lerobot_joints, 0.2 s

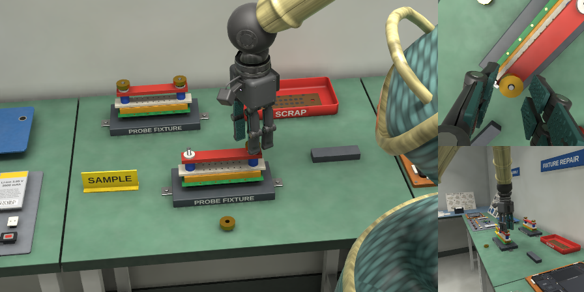R joints 151 19 24 115 -37 -50 135, 647 -153 125, -1 -1 -100, 100 -10 -1, 40. Torso joints 478. Camera -243 524 963, 66 -44 -61, -57 -82 -3
{"j1.pos": 151.4, "j2.pos": 19.1, "j3.pos": 23.6, "j4.pos": 115.4, "j5.pos": -36.8, "j6.pos": -50.0, "j7.pos": 135.1, "grip.pos": 36, "t1.pos": 478.2}

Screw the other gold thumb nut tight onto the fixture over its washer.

{"j1.pos": 151.0, "j2.pos": 22.2, "j3.pos": 27.4, "j4.pos": 115.1, "j5.pos": -40.1, "j6.pos": -53.8, "j7.pos": 124.7, "grip.pos": 36, "t1.pos": 477.6}
